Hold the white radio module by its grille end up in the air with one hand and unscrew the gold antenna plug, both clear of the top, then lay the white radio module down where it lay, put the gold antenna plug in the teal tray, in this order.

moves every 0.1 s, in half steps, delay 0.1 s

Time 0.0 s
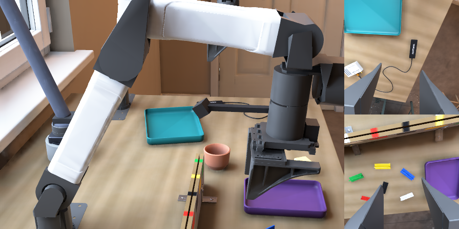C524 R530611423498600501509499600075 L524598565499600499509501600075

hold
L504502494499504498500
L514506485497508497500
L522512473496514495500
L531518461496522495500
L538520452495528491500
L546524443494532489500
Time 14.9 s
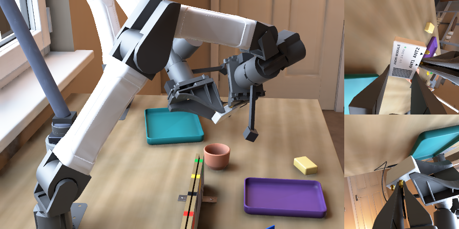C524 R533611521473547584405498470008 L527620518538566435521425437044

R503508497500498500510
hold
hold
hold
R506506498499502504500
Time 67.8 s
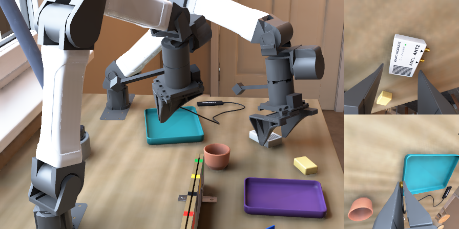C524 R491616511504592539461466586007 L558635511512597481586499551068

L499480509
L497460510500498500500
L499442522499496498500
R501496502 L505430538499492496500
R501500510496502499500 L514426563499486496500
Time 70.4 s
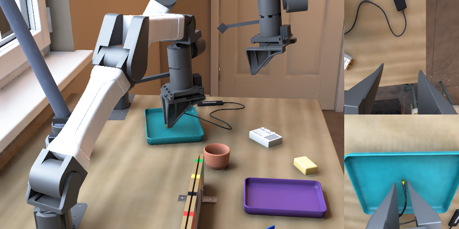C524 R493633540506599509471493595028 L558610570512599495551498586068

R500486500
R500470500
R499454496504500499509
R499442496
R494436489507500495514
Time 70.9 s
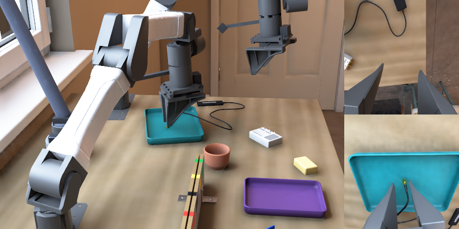C524 R493630539505600508471494596033 L558610570512599495551498586068

R491428480509500495500
R483418466511498496507
R474412452515498495500
R472416446517500494505
R476428445515500495500
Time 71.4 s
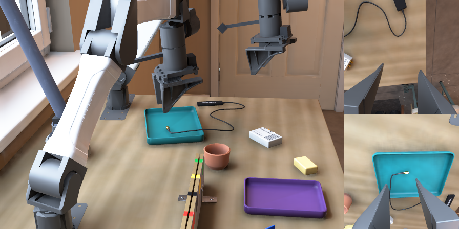C524 R489613531508599515471488595059 L558610570512599495551498586068

R484446455513500495500
R488464466511500496500
R491476480
hold
R499488496
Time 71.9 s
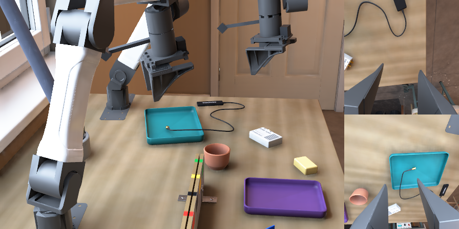C524 R486605523512597521471483594059 L558610570512599495551498586068

hold
hold
hold
hold
hold
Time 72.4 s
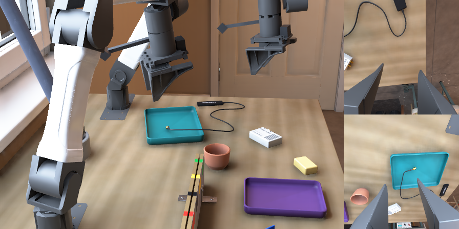C524 R486605523512597521471483594059 L558610570512599495551498586068

hold
hold
hold
hold
hold
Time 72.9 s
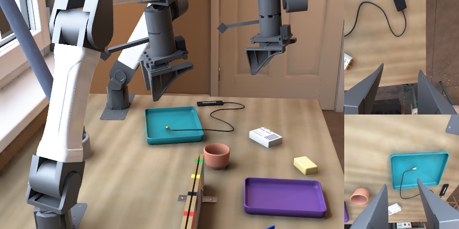C524 R486605523512597521471483594059 L558610570512599495551498586068

hold
hold
hold
hold
hold
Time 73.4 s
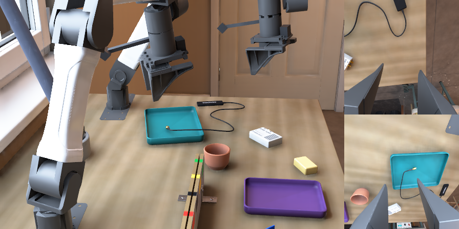C524 R486605523512597521471483594059 L558610570512599495551498586068

done
